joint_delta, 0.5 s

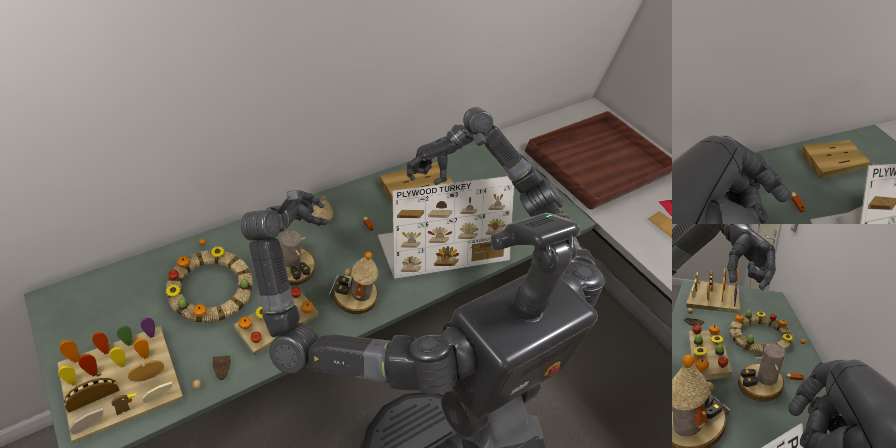R joints 84 32 -44 80 105 -88 -4, 502 -95 316, -29 32 -90, 50 85 14, 36, tips 15 12 112, 15 82 113, 6 43 74, -9 40 66, -21 39 59. L joints 62 42 -11 86 97 -91 33, 513 232 330, -24 -78 -57, -95 30 0, 27, tips 15 -18 124, 15 -76 126, 6 -44 74, -10 -40 66, -22 -39 60. Torso joints 269. Base. Camera -293 731 1374, 54 -37 -75, -49 -87 7

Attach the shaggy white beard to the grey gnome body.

R461609536472466500287501t500500500i500500499m500500501r500500500l500500499 L500500500500500500500499t500500500m500500500r500500499l500500500 B500500500
